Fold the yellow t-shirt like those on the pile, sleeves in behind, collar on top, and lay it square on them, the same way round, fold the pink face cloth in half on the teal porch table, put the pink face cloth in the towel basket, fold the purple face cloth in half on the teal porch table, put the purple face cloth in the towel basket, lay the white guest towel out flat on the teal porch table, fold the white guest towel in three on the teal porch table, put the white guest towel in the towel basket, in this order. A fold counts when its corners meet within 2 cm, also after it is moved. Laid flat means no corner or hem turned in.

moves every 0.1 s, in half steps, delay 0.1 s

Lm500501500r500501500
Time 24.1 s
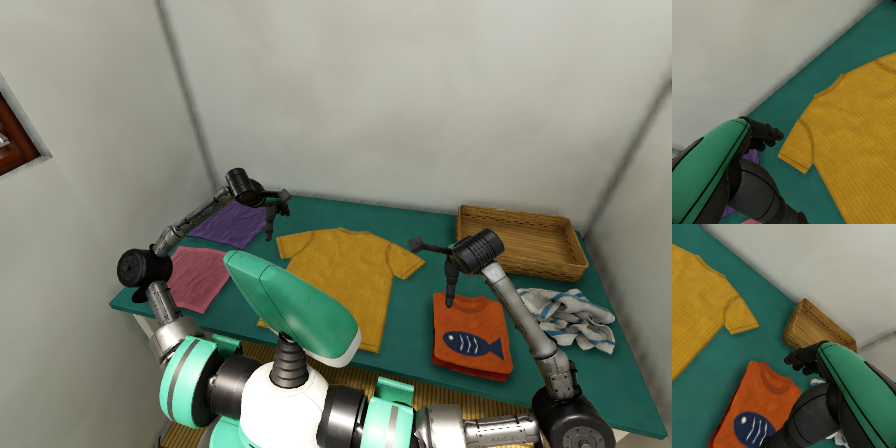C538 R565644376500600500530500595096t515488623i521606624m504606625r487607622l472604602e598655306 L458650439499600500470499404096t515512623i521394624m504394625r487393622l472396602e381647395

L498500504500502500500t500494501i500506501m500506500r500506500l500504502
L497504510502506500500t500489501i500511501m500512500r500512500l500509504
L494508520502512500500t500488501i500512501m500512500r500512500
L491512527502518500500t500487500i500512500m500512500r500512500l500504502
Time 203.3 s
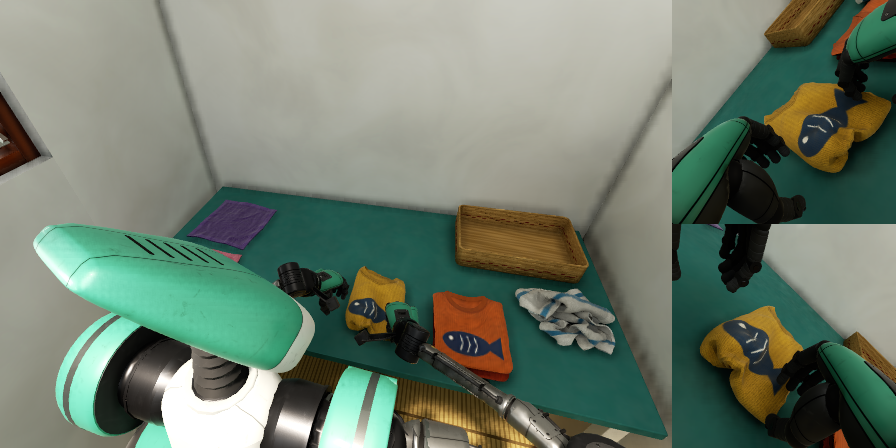C538 R536695382501597526503474597036t515521624i521572625m504572625r488573621l472575610e586634279 L498684394504600506437507423048t515485625i521421625m504422626r487421622l472419609e410686372

R496510500
R498510500502502500500
R498510500502502500500
R498510500502502500500
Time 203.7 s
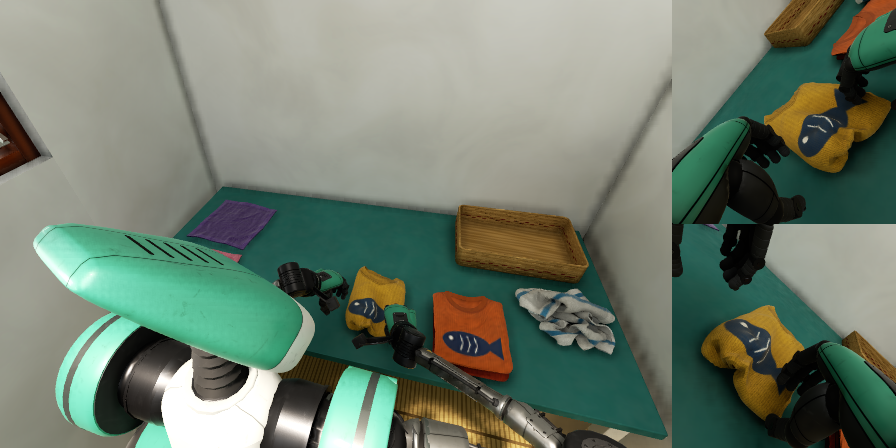C538 R535697382501596527505473596036t515521624i521572625m504572625r488573621l472575610e586635280 L498684394504600506437507423048t515485625i521421625m504422626r487421622l472419609e410686372

R498510500
R498512500
R498512502
R498512500
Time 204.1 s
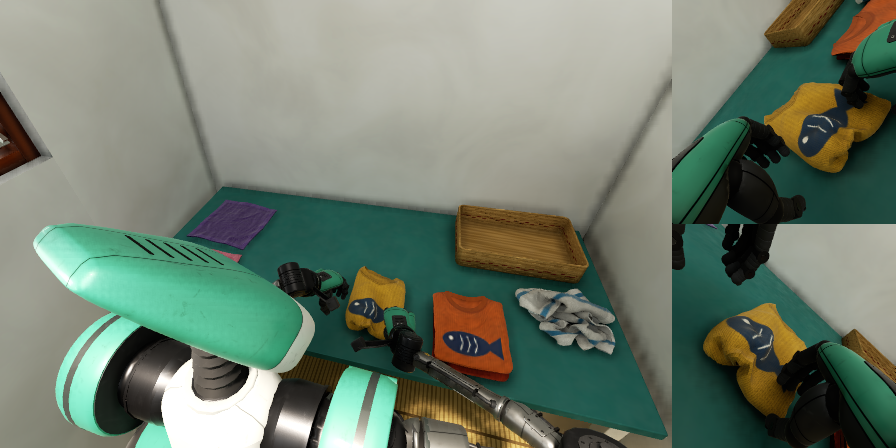C538 R535699382501596527505473596036t515521624i521572625m504572625r488573621l472575610e586636282 L498684394504600506437507423048t515485625i521421625m504422626r487421622l472419609e410686372

R498510500
R500510500
R500510500
R500510500
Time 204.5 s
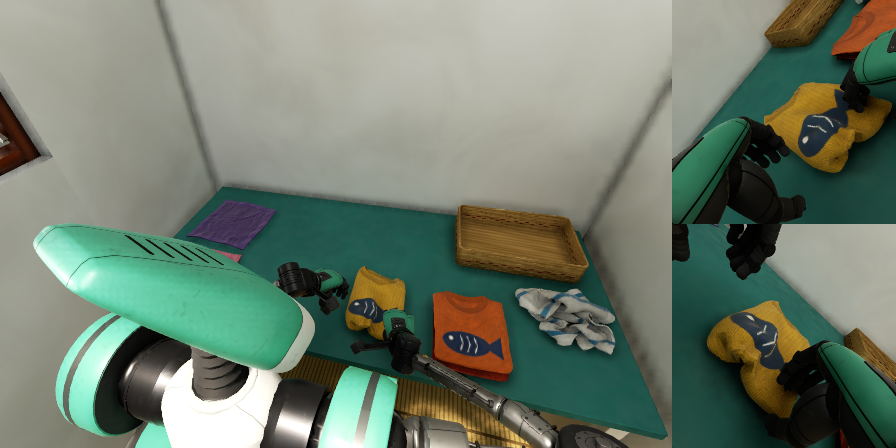C538 R535702382501596527505473596036t515521624i521572625m504572625r488573621l472575610e586636283 L498684394504600506437507423048t515485625i521421625m504422626r487421622l472419609e410686372

R498512500
R498510500e501496510
R500508500
hold
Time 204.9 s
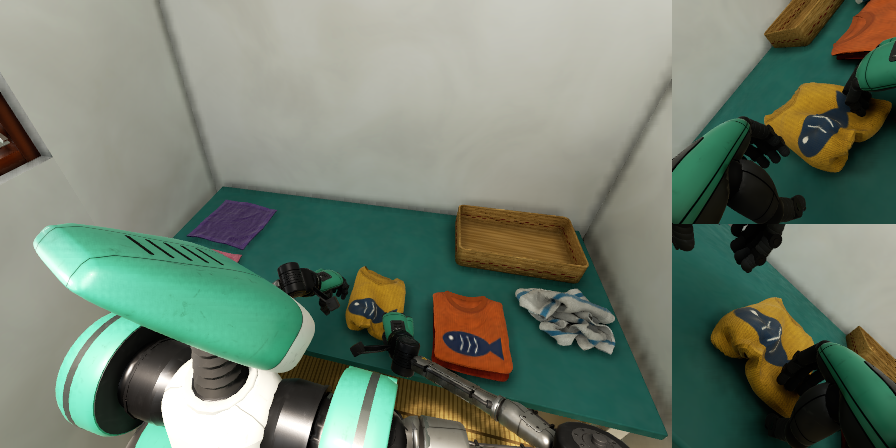C538 R534704382501596527505473596036t515521624i521572625m504572625r488573621l472575610e586636284 L498684394504600506437507423048t515485625i521421625m504422626r487421622l472419609e410686372

hold
hold
R500500502502502498500t500502500i500498500m500498500r500498500l500498500
R500500504t501506499r500494500l500495500
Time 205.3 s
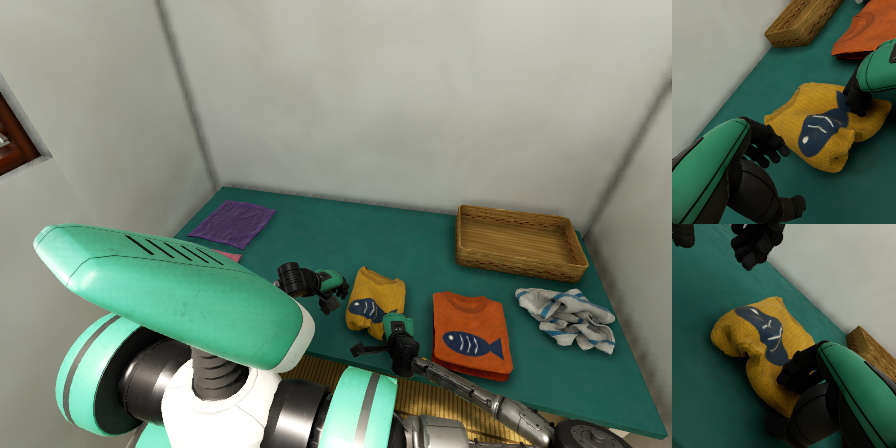C538 R534704382501596528505472596036t515521624i521572625m504572625r488573621l472575610e586636285 L498684394504600506437507423048t515485625i521421625m504422626r487421622l472419609e410686372

R500500504t500502500i500499500r500498500l500499500
R502500504502500500500t500503500i500496500m500496500r500496500l500496500
R500500504t500502500r500498500
R500500504504500498500t500503500i500496500m500495500r500496500l500495500
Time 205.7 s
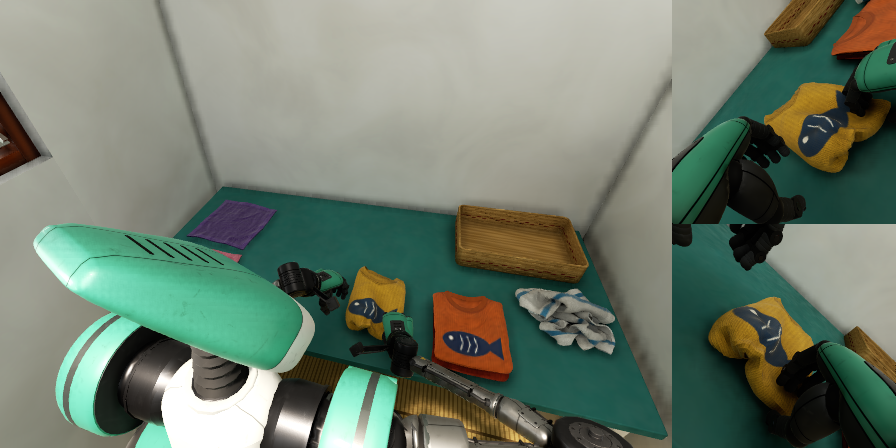C538 R535705383502596529506471596028t515525624i521569625m504568625r488568622l472570610e586636285 L498684394504600506437507423048t515485625i521421625m504422626r487421622l472419609e410686372

Rt500503500i500497500
R500502502502500500500i500496500m500496500r500496500l501496500
R500502502502500500500t500503500i500496500
R500500502504500500500t500503500i500496500m500496500r500496500l500497500
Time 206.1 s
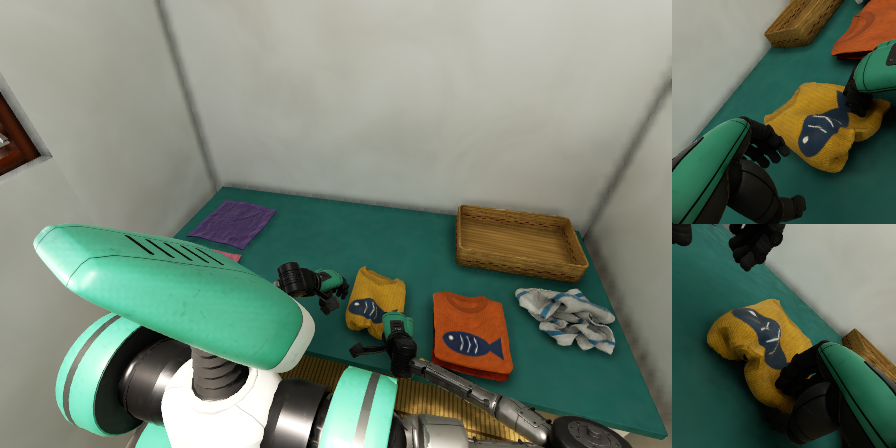C538 R535705384502595531506469595021t515528624i521564625m504564625r488564622l472566610e586636286 L498684394504600506437507423048t515485625i521421625m504422626r487421622l472419609e410686372

R500500500506500501500t500504500i500497500
hold
R500500498502500500500t501511497i500494498m500496498r500495500l500495500
Rt502525490i500486495m500492496r500495500l500494500
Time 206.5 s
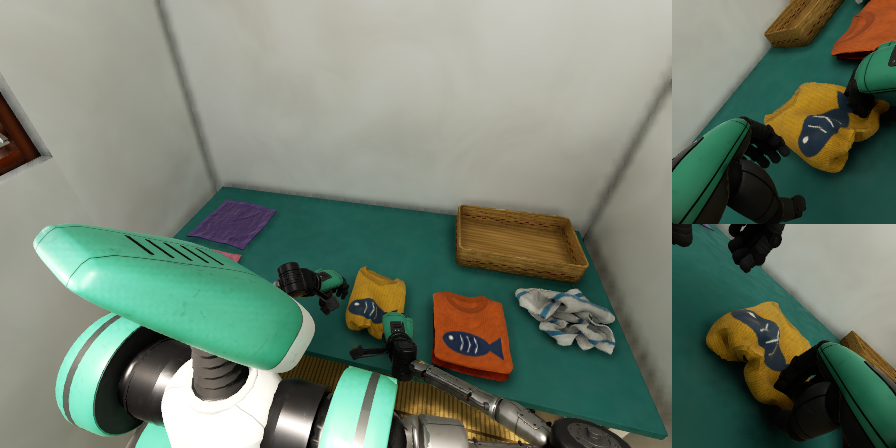C538 R534705384502594534505466594013t516533624i521560625m504562625r488560622l472562610e586637285 L498684394504600506437507423048t515485625i521421625m504422626r487421622l472419609e410686372

Rt504535482i499480492m500488495
R500500502t504532483i499482492r500498500
Rt504530483i499481492
Rt504531483i500480492m501489496r500498500l500498500
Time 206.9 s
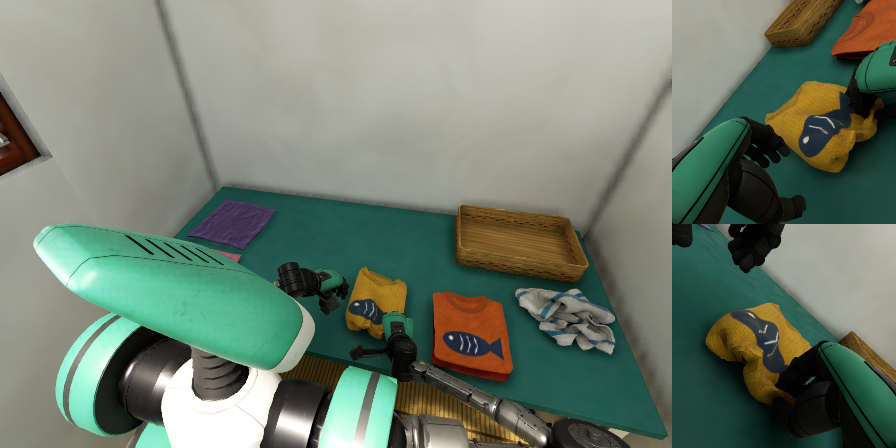C538 R534705384502594534505466594002t516541621i520558624m504559624r488556622l472558610e586637285 L498684394504600506437507423048t515485625i521421625m504422626r487421622l472419609e410686372

Rt504531482i499479491m501488495r500497500
Rt503532482i496479491m501487495r500496500l500497500
Rt503533481m500486494
Ri497478490r500497499l500498500
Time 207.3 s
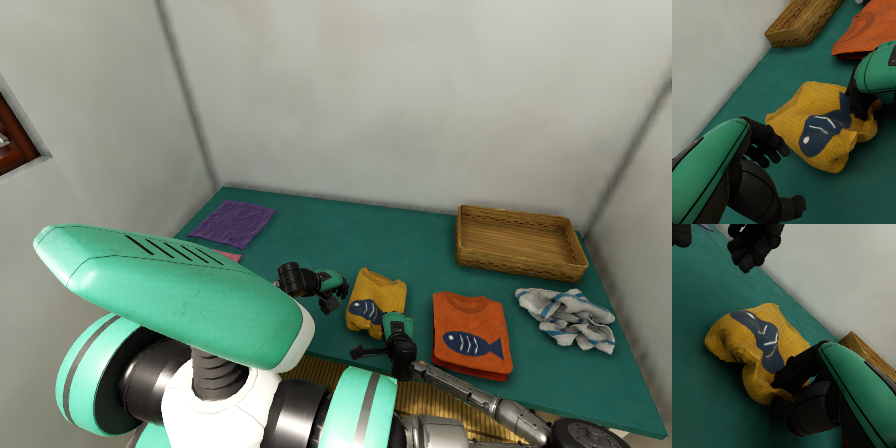C538 R534705384502594534505466594001t515542622i519558625m504558625r487553622l472555610e586637285 L498684394505600506437507423048t515485625i521421625m504422626r487421622l472419609e410686372

R502500500i500476489
Rt506533481m502487494r500498499l501498500
hold
Ri498476489m501486494r500498500
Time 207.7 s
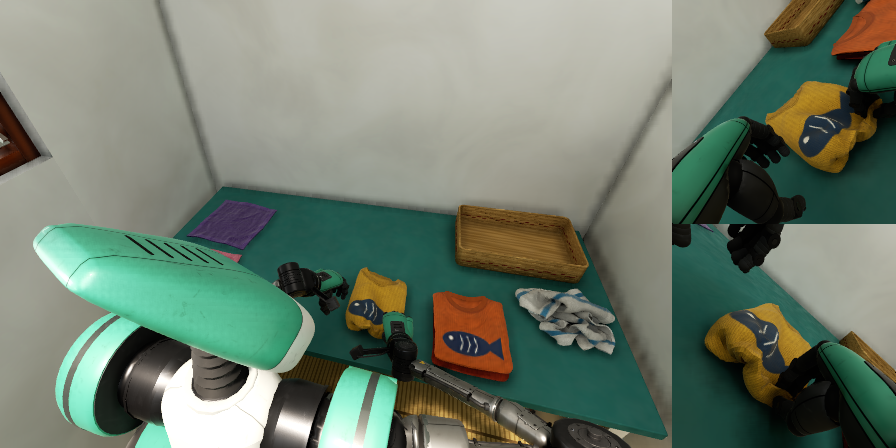C538 R535705384502594534505466594001t516542622i522558625m504558625r487552622l472553610e586637285 L498684394504600506437507423048t515485625i521421625m504422626r487421622l472419609e410686372

Rm500486494
R500498500498500498500
R502494500496502496500t505534480i498475489m502486494r500498500
R504490500495502493500
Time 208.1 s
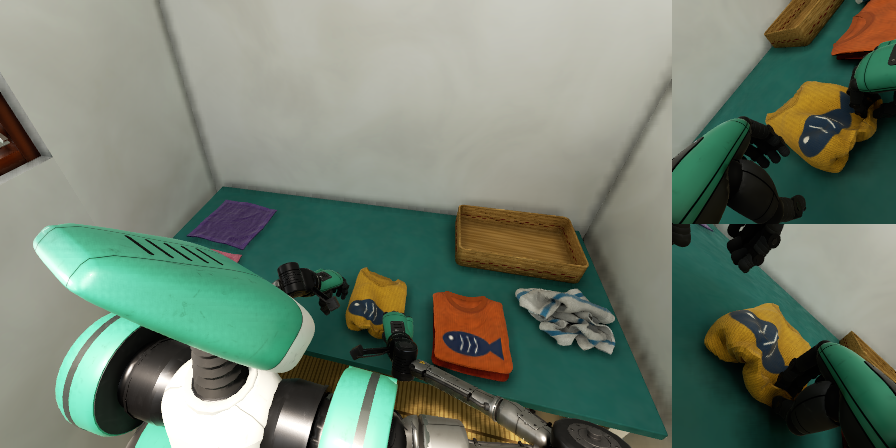C538 R535704384504594533506467594000t516542622i521558626m504557626r487551622l473552610e586637285 L498684394504600506437507423048t515485625i521421625m504422626r487421622l472419609e410686372

R506484501491502493500l500499500
R508480501487502491500i499474488m500485493
R508476501485504489500t505535479
R510472503485504487500r501499500
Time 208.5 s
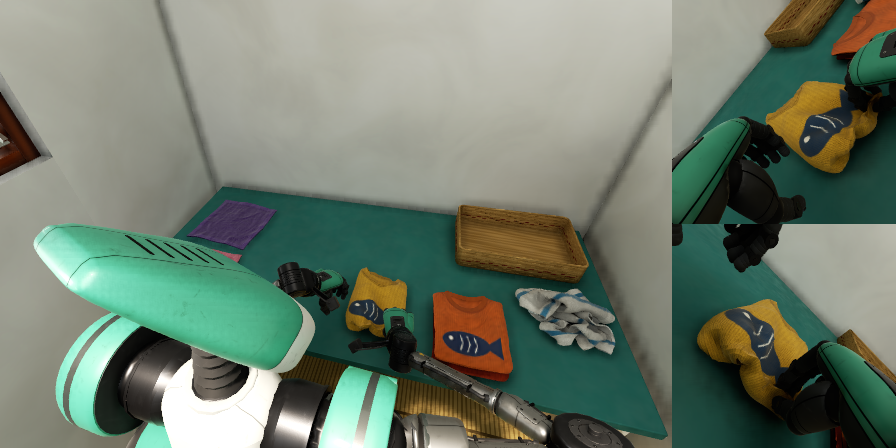C538 R537701384509596526505473596000t516542622i520557626m503556626r487550622l473551610e587635288 L498684394504600506437507423048t515485625i521421625m504422626r487421622l472419609e410686372

R512472505485504489500t505536479m503486493l500499500
R512472503487502489500r500498500
R512472503489502491500
R512472505491504493500r500499499
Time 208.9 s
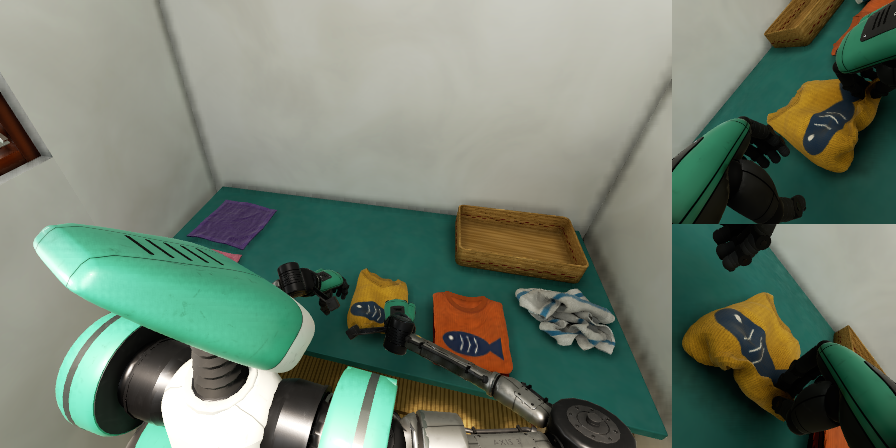C538 R539695384518597516506482598000t516542623i520557626m504556626r487549622l473550610e587633291 L498684394504600506437507423048t515485625i521421625m504422626r487421622l472419609e410686372

R514472505490504495500
R514472505492504495500m500485493
R513472507492504495500
R513474507492502495500i499473488
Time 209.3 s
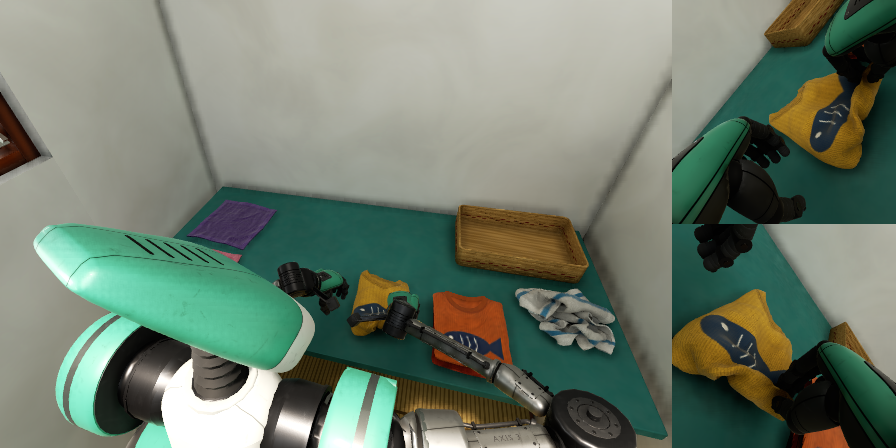C538 R542689385522597510508488599000t516542623i520557626m503556626r487548622l473550610e587631293 L498684394504600506437507423048t515485625i521421625m504422626r487421622l472419609e410686372

R513474507494502495500t505537478r500499500l500499500
R513474507494504495500i499473487
R512476505494504497500m503485493
R510482505496502498500i498473487r500499500
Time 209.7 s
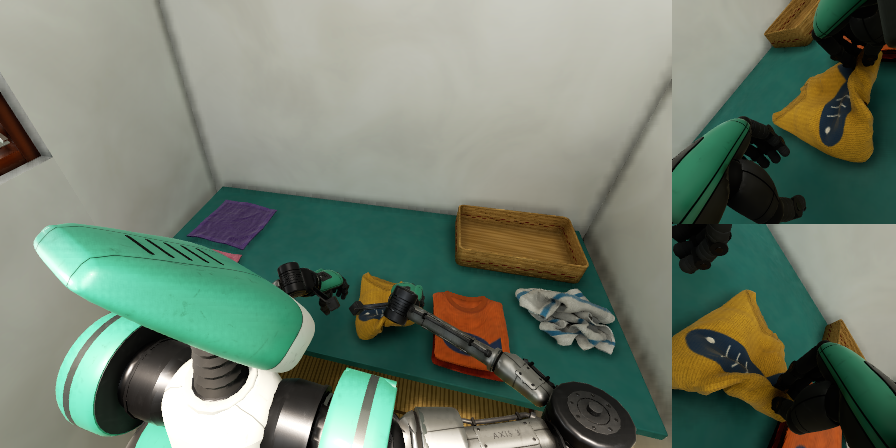C538 R545683387525597505510493599000t516541623i521556626m502555626r487548622l473549610e586629295 L498684394504600506437507423048t515485625i521421625m504422626r487421622l472419609e410686372

R508486505e500488502
R504490502498500498500t505539477m503485492
hold
L500500500
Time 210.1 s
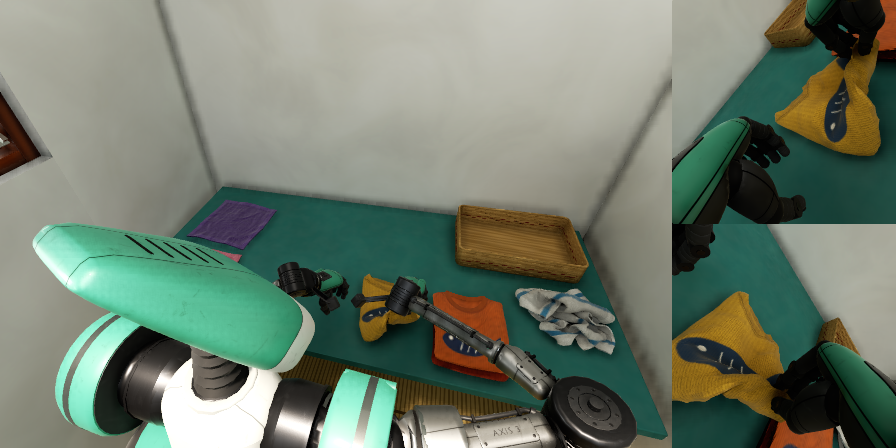C538 R547681387527596503511494599000t517541623i522556627m504555627r487548622l473549610e586627296 L498684394505600506437507423048t515485625i521421625m504422626r487421622l472419609e410686372

R500500500
hold
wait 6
R500498500500500502500 L500500498t500496500i500503500m500503500r500503500l500502500
R502498500501498506500 L503502494500500498500t500495499i500502500m500501499r500504500l500504500
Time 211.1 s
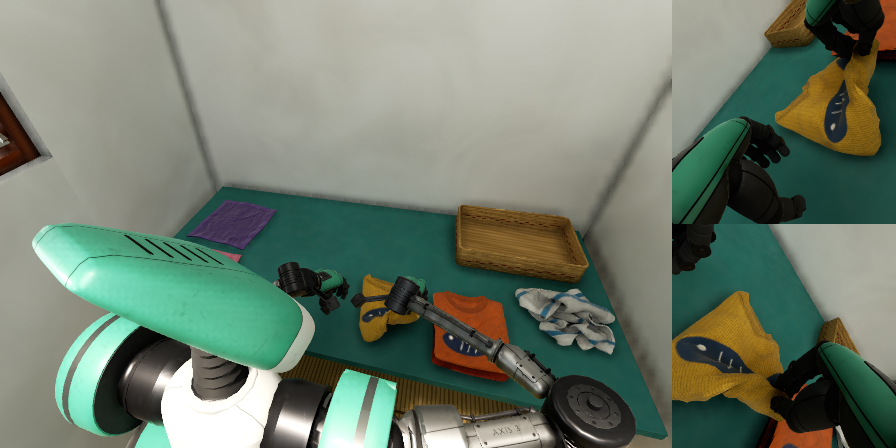C538 R547681388526596503511494599000t517541623i522556627m505555627r487547622l473549610e586627296 L498684394504600506437507423047t515484625i521422625m504422626r487422622l472419609e410686372

R502498500501496508500 L505504492500500496500t501485497i500507499m500504499
R500496500503496510500 L505504490503500494500t500499500i501500500m500501500
R500496500503494512500 L507506491503500492500t500492499i500505500m500503500
R500496500503492514500 L507508489503500492500t499506501i500499500m500501500
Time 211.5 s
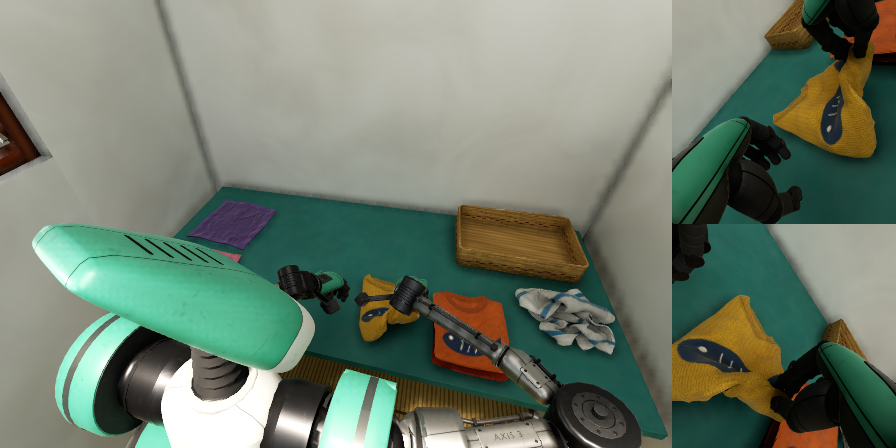C538 R547681388520598505508494599000t517541623i522557627m505555627r487547622l473549610e587628292 L499685392508599507437510423036t516476624i521426625m504425625r487425622l472423609e409687370

R502496500503492514500 L507508487503500492500
R502496502503494514500 L509508487505500490500i500498500
R502498502503494514500 L507508487505500490500
R502498500503492514500 L507508487503500492500
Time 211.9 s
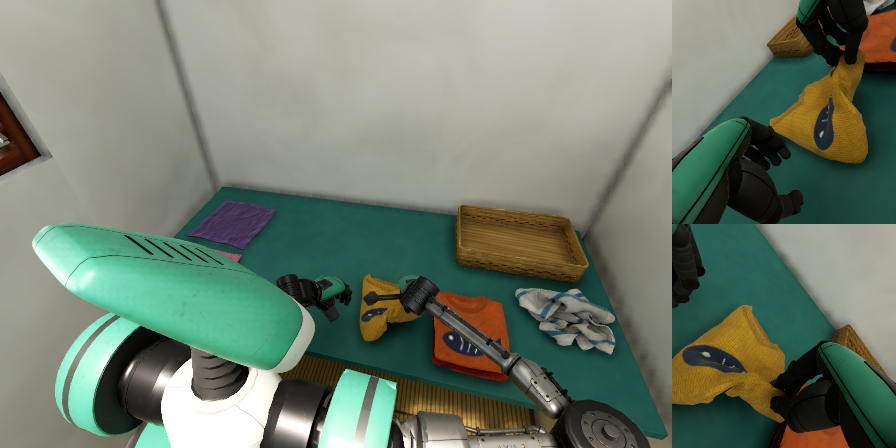C538 R547680388510599507503492600000t517541623i522557627m505555627r487547622l473549610e587629287 L501687390514599510438516423039t515480624i521426625m504426625r487425622l472423609e406689367

R502496500505492514500 L509508487503500492500
R502496502505492514500 L509508485503500492500
R502496502503492516500 L507508487503500490500
R500496500503494516500 L507508487503500490500
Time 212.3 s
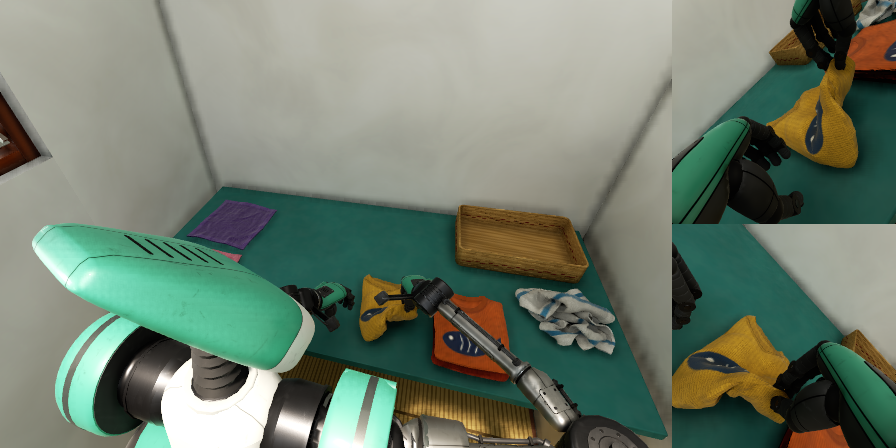C538 R547680389498599510498490599000t517541623i522557627m505555627r487547622l473549610e586630283 L503688387520597512439522424040t515480624i521425625m504426625r487425622l472423609e405691365

R500496500503494514500 L507508487503500492500
R502496502505492514500 L509508487505500492500
R502496502503492512500 L507508489503500492500
R502498500503496510500 L505506490503498492500
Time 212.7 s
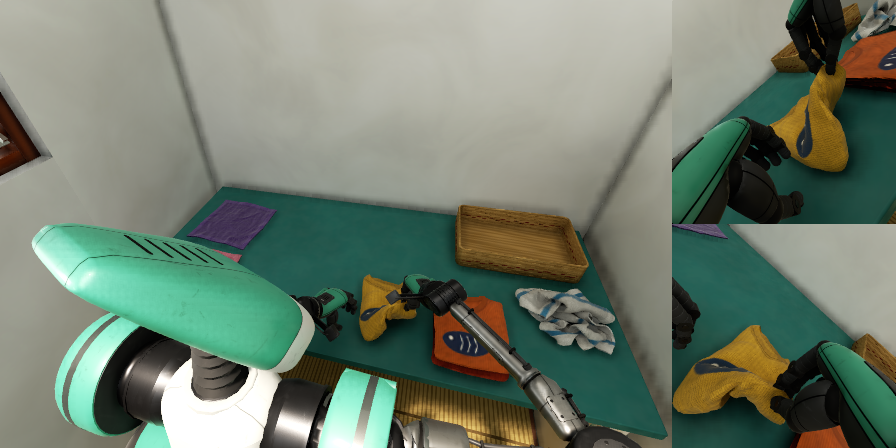C538 R547679389486598512494487599000t517541623i522557627m505555627r487547622l473549610e586631280 L506690384527595514441528424040t515480624i521425625m504426625r487425622l472423609e403693362

R500498500501496508500 L505504494
R500498500501496506500 L503504494502500498500e496500502
L502502496500500498500
R500500500500500502500
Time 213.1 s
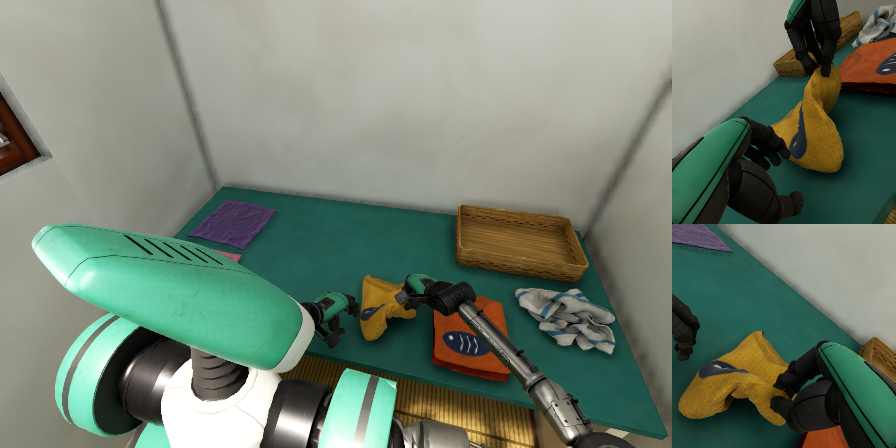C538 R547678389481597513492486599000t517541623i522557627m505555627r487547622l473549610e586631279 L506691383529594516442531424040t515480624i521425625m504426625r487425622l472423609e402693362

L500498500
hold
Lt500501500i500499500m500499500r500499500l500499500
R500496502 L498498502500502500500t500502500i500498500m500498500r500498500l500498500
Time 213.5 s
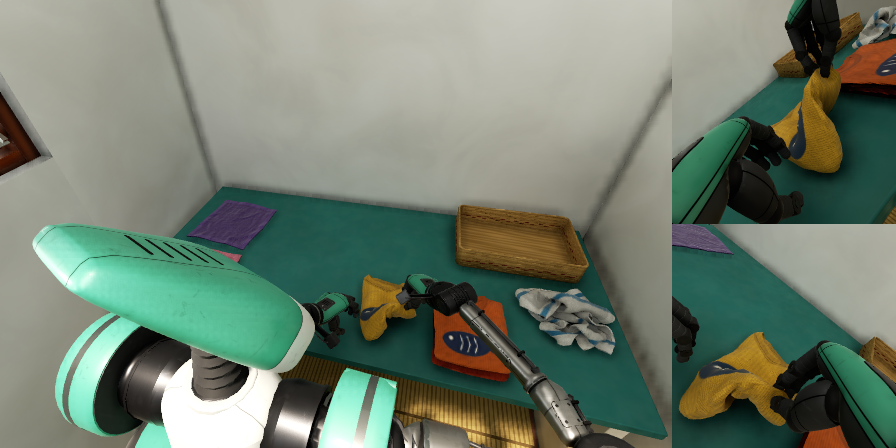C538 R547679389481597512492486599000t517541623i522557627m505555627r487547622l473549610e586631279 L506691383529594515442530424040t515481624i521425625m504426625r487425622l472423609e402693361

R500492504 L496494504
R501488508 L491490505500502498500
R501484510498502502500 L487486507500502498500
R503478514 L483484511500504500500
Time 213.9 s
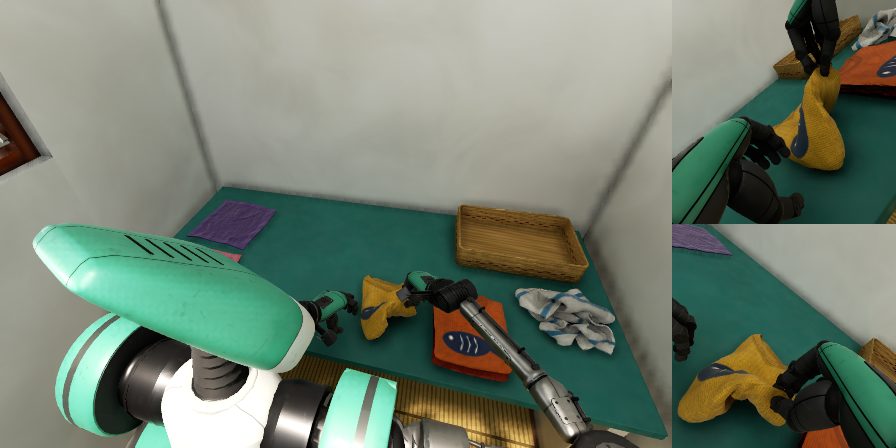C538 R547676391480597512493486599000t517541623i522557627m505555627r487547622l473549610e586630280 L505689384530594515441531425043t515482624i521423625m504424625r487423622l472421609e400693362

R505474516498502502500 L481480512498506500500
R502472518 L481478514498506498500
R502472518498502500500 L482478516
R502472520496502502500 L482478516500504498500
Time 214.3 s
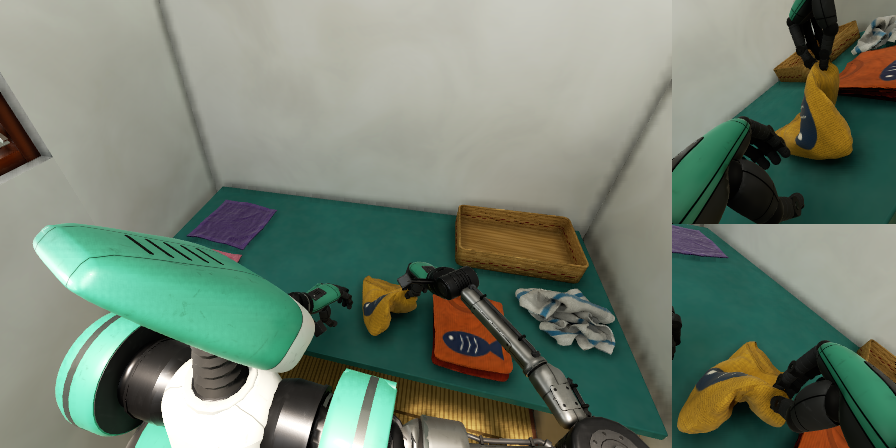C538 R548671394480597511494488599000t517541623i522557627m505555627r487547622l473549610e586629284 L501685387532594513439531427043t515482624i521423625m504424625r487423622l472421609e397691364

R502472520 L482478516498506498500
R502472520498502502500 L482476516498506498500
R504472518500502502500 L482476516
R502472518500502504500 L484478517498504498500
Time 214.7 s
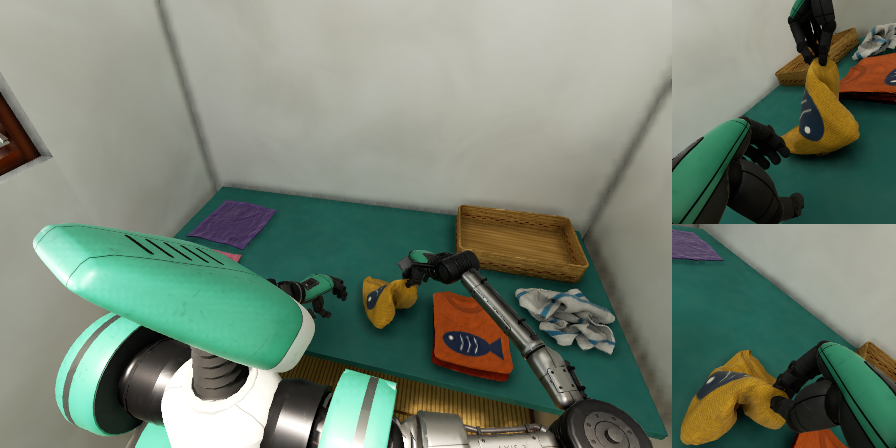C538 R548665399478597509496489599000t517541623i522557627m505555627r487547622l473549610e587627289 L497680391534594511437531429043t515482624i521423625m504424625r487423622l472421609e393689366

R502472518500502504500 L484478519498506498500
R502472520e500484518 L484478521
R502474520502502504500 L484478521500504500500
R502472518 L486478521498504500500
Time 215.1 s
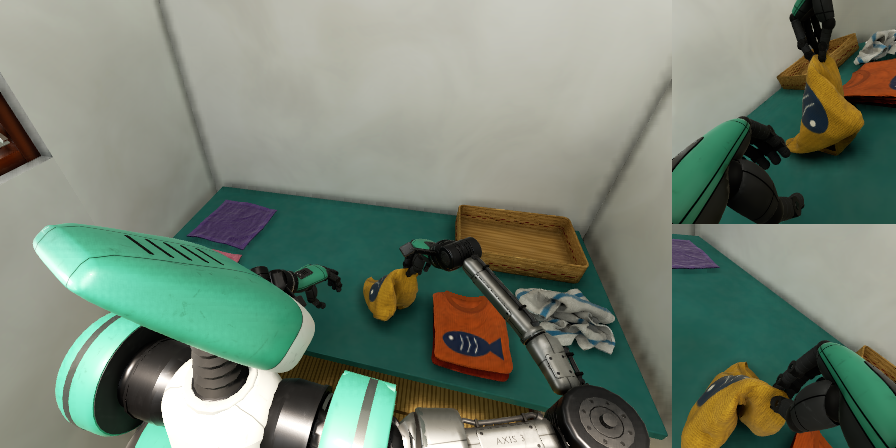C538 R548659403476597510497489599000t517541623i522557627m505555627r487547622l473549610e586625293 L494675395535593509435531431043t515482624i521423625m504424625r487423622l472421609e390686368

R502474518500502504500 L486478519498504498500
R500474518 L488478519498504498500
R501478516500500502500 L490482517500504498500
R501482512500500502500 L493486513
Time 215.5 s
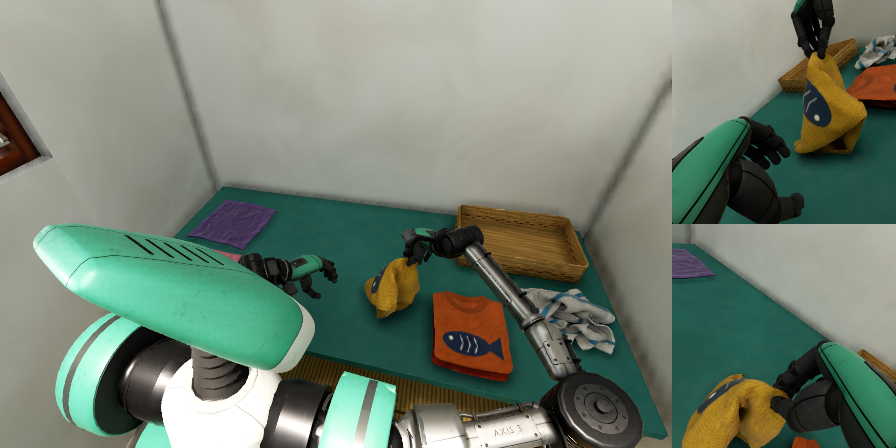C538 R549654407474596510498490599000t517541623i522557627m505555627r487547622l473549610e586623297 L491671399536593507433532433043t515482624i521423625m504424625r487423622l472421609e389684370

R501488508 L493490509500502500500
R500492504500502502500 L495494506
hold
hold
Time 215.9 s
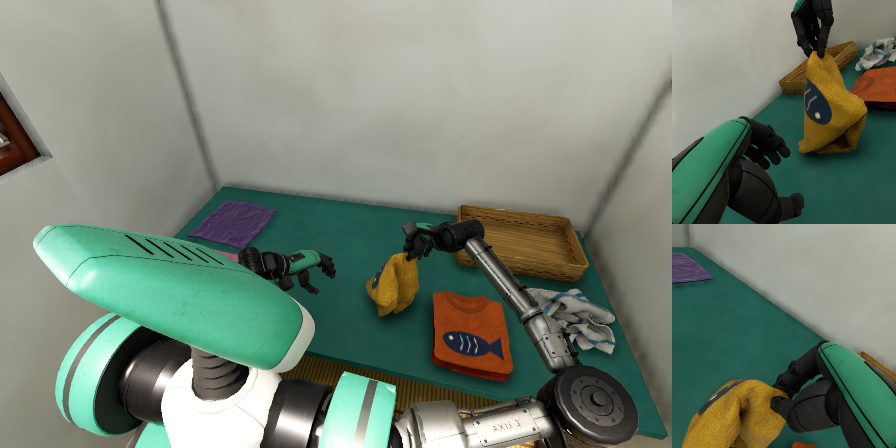C538 R548652408473596510499490599000t517541623i522557627m505555627r487547622l473549610e586622298 L491670400536593507432531433043t515482624i521423625m504424625r487423622l472421609e388683371

R500498500
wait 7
R498500502 L498500502
R496500504 L496500504 B499498500
R494498503 L493498505 B499496500
R494498503 L494498503 B498495500
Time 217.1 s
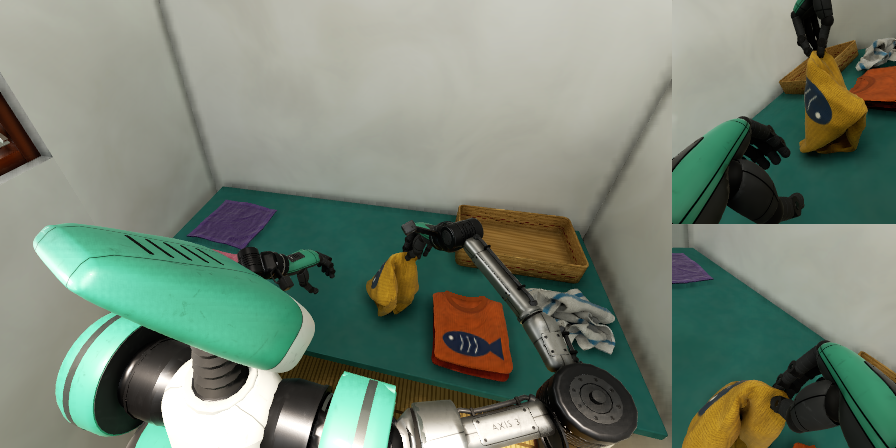C538 R548652408473596509499490599000t517541623i522557627m505555627r487547622l473549610e586622299 L490670400536593507432531433043t515482624i521423625m504424625r487423622l472421609e388683370

R493498505 L493500505 B498495500
R489500509 L489500507 B498494500
R487498511 L485498511 B497493500
R485500513 L485500513 B497492500
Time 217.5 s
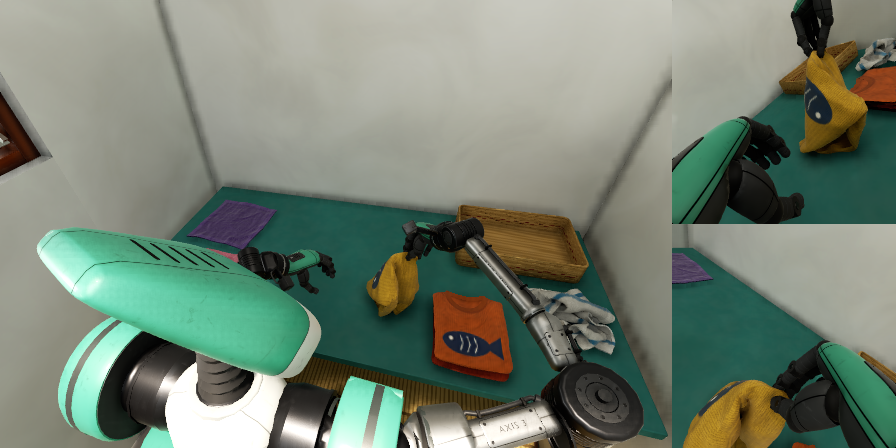C538 R548652409473596510499490599000t517541623i522557627m505555627r487547622l473549610e588622299 L490670400536593507432531433043t515482624i521423625m504424625r487423622l472421609e388682368

R485498511 L485500511 B496490500
R485498513 L483498512 B496489500
R483500514 L483498514 B496489500
R481498514 L481500514 B496489500
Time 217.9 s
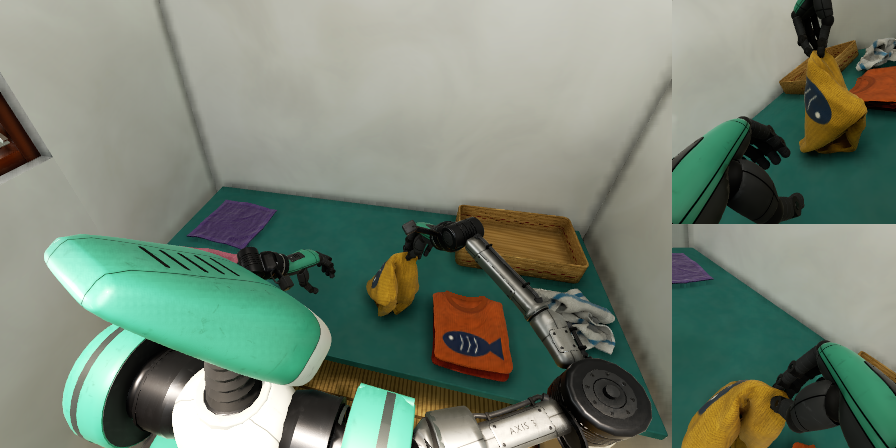C538 R548652408472596510499490599000t517541623i522557627m505555627r487547622l473549610e591621300 L491670400536593507432531434043t515482624i521423625m504424625r487423622l472421609e388682364

R478498518 L478500518 B495488500
R478498518e494488520 L476500518 B495487500
R478500516 L478498518 B495486500
R478500518 L478498520 B495485500
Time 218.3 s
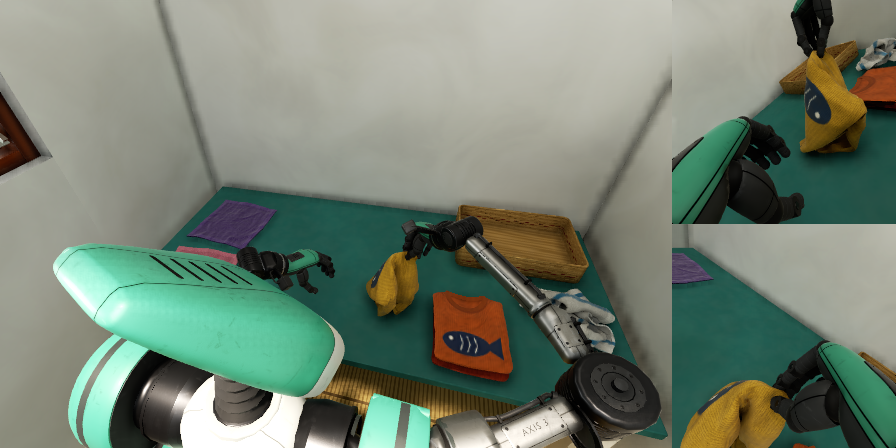C538 R548652409472596509499490599000t517541623i522557627m505555627r487547622l473549610e594619301 L490670401536593507432531434043t515482624i521423625m504424625r487423622l472421609e389680360

R476500520 L476500522 B494485500
R474498522 L474500522 B494485500
R472498522 L472498520 B494485500
R472498522 L472498520 B494484500
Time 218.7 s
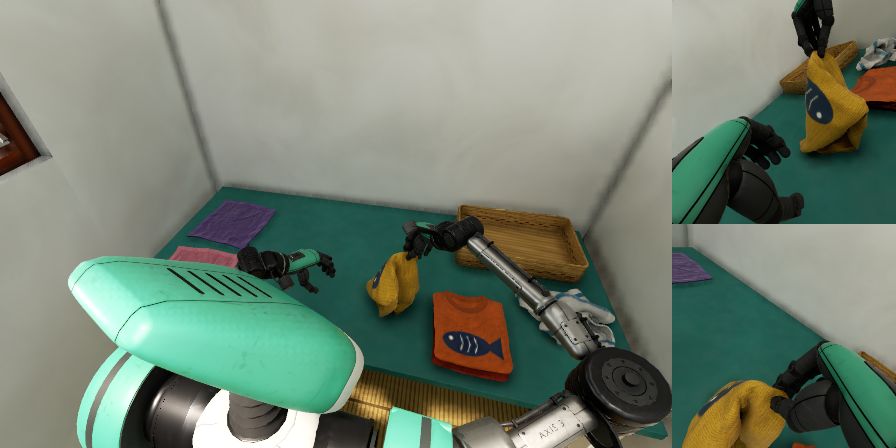C538 R548652409472596509499490599000t517541623i522557627m505555627r487547622l473549610e597618303 L490670401536593507432531434043t515482624i521423625m504424625r487423622l472421609e390679354

R476498522 L474500522 B494484500
R476498520 L476500522 B494484500
R474500522 L474500522 B494484500
R472500522 L472500522 B494484500
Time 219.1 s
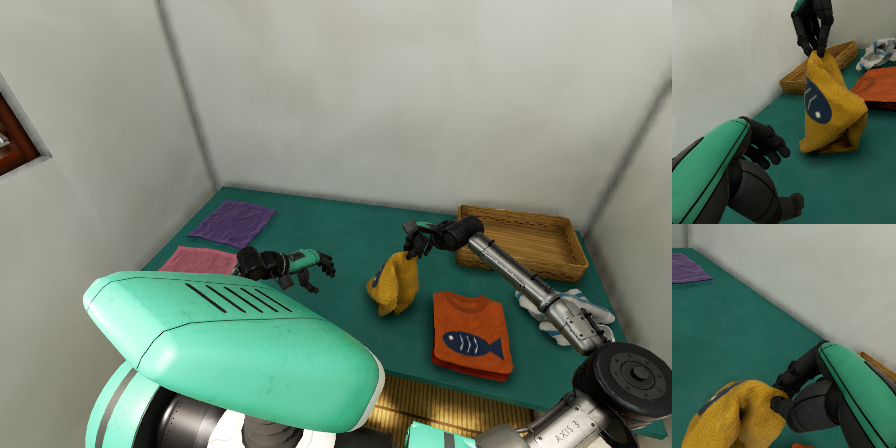C538 R548652409472596509499490599000t517541623i522557627m505555627r487547622l473549610e600617304 L490670401536593507432531433043t515482624i521423625m504424625r487423622l472421609e392677348

R474498522e484486527 L472498522 B494484500
R474498520 L474498522 B494484500
R474498520 L474500522 B494484500
R476500520 L474500520 B494485500
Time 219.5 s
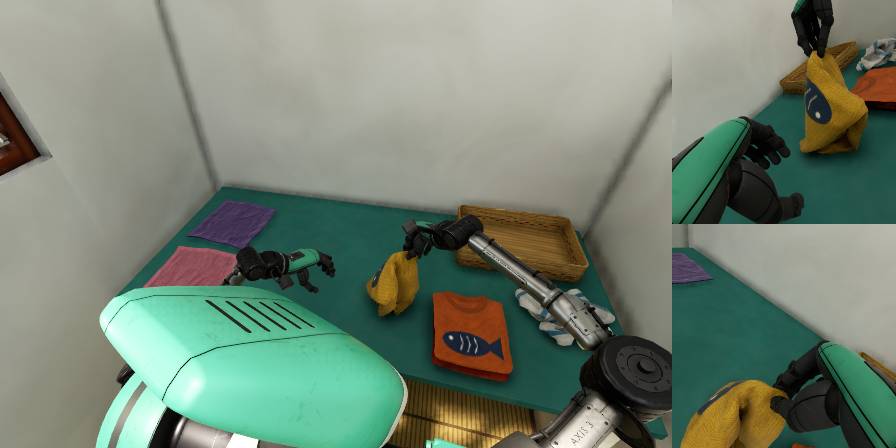C538 R548652409472596509499490599000t517541623i522557627m505555627r487547622l473549610e603615305 L490670401536593507432531433043t515482624i521423625m504424625r487423622l472421609e395676342

R476500520 L476500520 B494485500
R476498520 L476498520 B495486500
R478498518 L478498518 B495486500
R480500518 L478500518 B495487500
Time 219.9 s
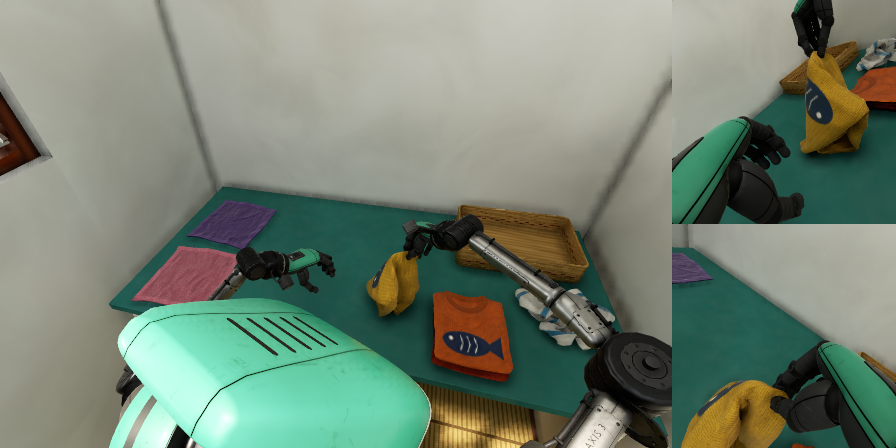C538 R549652409472596509499490599000t517541623i522557627m505555627r487547622l473549610e604615306 L491670401536593507432531433043t515482624i521423625m504424625r487423622l472421609e398674337

R478500516 L478500516 B495488500
R481498514 L481500514 B496489500
R481498514 L481500514 B496489500
R483498514 L483498512 B496490500
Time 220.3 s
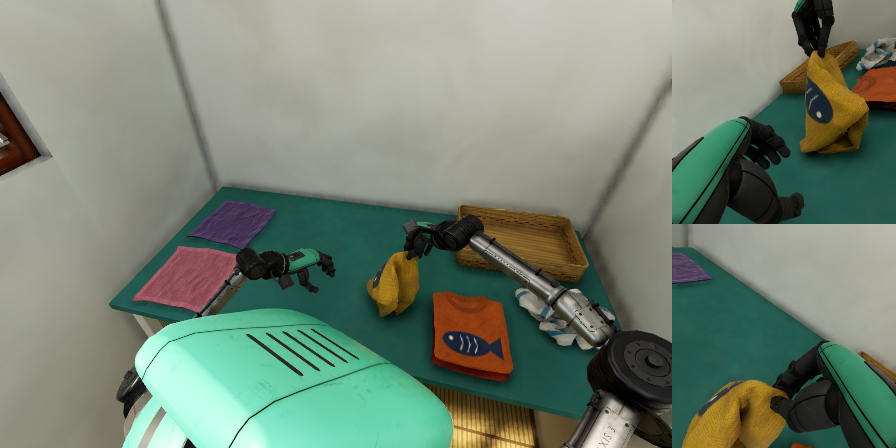C538 R548652409472596509499490599000t517541623i522557627m505555627r487547622l473549610e605614306 L490670401536593507432531434043t515482624i521423625m504424625r487423622l472421609e401673333

R487498513 L485498513 B496491500
R487498509 L487498511 B497492500
R487498509 L489500509 B498493500
R489500509 L489500509 B498494500
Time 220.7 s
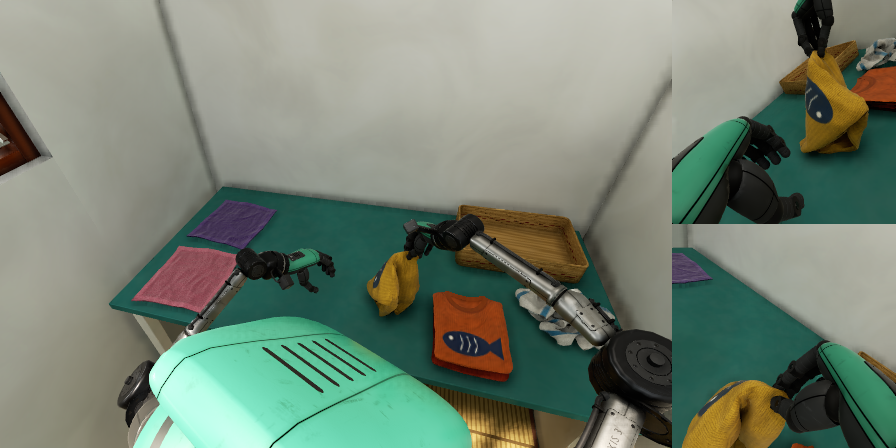C538 R548652409472596510499490599000t517541623i522557627m505555627r487547622l473549610e606614307 L491670401536593507432531433043t515482624i521423625m504424625r487423622l472421609e403673331

R491500507 L491500507 B498495500
R494498503 L494498503 B498496500
R496498502 L496498502 B499497500
R498498502
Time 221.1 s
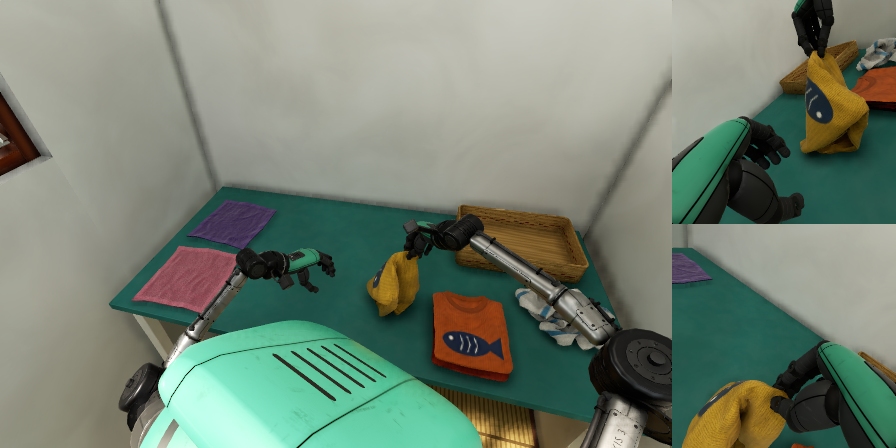C538 R549652409472596510499490599000t517541623i522557627m505555627r487547622l473549610e606614307 L491670401536593507432531433043t515482624i521423625m504424625r487423622l472421609e404672330

R498500502 L498500502 B500499500
hold
hold
hold
hold
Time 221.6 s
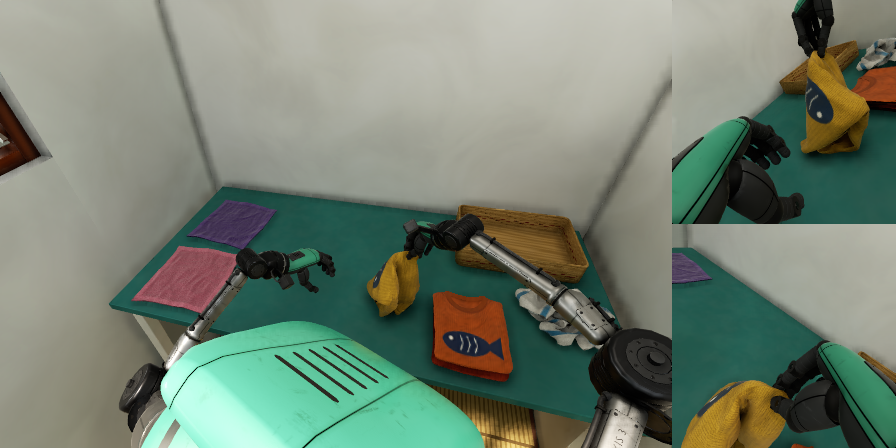C538 R549652409472596510499490599000t517541623i522557627m505555627r487547622l473549610e606614307 L491670401536593507432531433043t515482624i521423625m504424625r487423622l472421609e404672329

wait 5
L502498498498496498500t500506500i500495500m500494500r500495500l501495500
L505498494496490496500t500511500i500490500m500489500r500489500l501489500
L509496491493486493500t500516500i500485500m500484500r500485500l500486498
L511496491491482493500t500517500i500484500m500483500r500484500l500487496
